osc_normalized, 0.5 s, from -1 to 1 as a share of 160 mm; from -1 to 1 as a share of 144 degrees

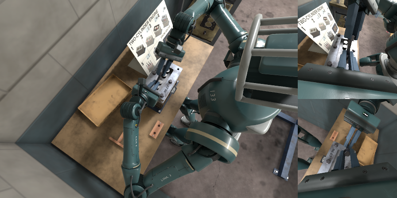R 350 42 332, 0 66 -75, 77 48 43, 17. L 350 87 294, -1 -87 -49, -100 1 0, 8. Base. Camera 230 339 898, 17 -27 -95, -86 -52 -1

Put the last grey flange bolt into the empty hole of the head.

[0.001, -0.005, 0.000, 0.000, 0.000, 0.000, 1.00, -0.001, 0.002, -0.003, 0.001, 0.000, -0.001, 0.54, 0.000, 0.000, 0.000]
